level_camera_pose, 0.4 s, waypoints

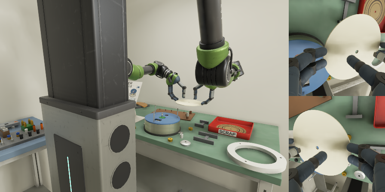R 313 222 954, -34 90 26, 72 43 -54, 34, tips 0 -26 145, 12 25 147, -12 26 147. L 213 222 1029, 34 90 -26, 72 -43 -54, 34, tips 0 26 146, 12 -25 147, -12 -24 147. Base. Camera 409, 0 20 98, 100 1 0
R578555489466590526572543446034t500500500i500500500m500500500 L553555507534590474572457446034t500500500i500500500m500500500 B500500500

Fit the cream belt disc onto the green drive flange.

R578555489465590527572544446019t500500501i500495499m500489497 L553555507535590474572456446019t500501499i500510497m500505499 B432582500
